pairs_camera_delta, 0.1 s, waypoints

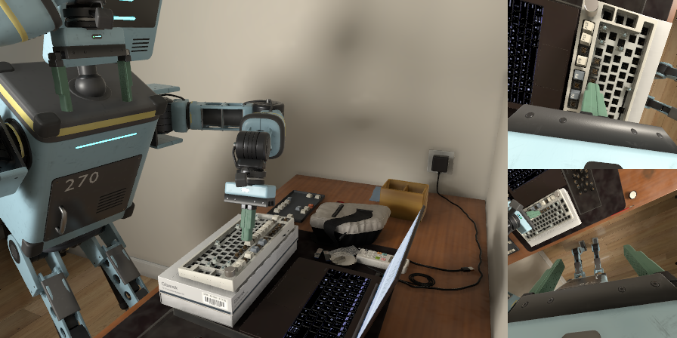R -278 -125 735, 3 95 31, -61 26 -75, 110. L -16 154 956, -7 100 2, -89 -7 46, 0. Base. Camera 1319, -2 -95 -31

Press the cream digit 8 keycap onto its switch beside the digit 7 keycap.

R: position x=+0 y=+0 z=+0 rotation rx=+0.2 ry=-0.1 rz=+0.4 | L: position x=+1 y=+13 z=+3 rotation rx=-0.3 ry=+0.4 rz=+0.0 grip=+1 | base forward=+0 left=-1 turn_left=+0.0
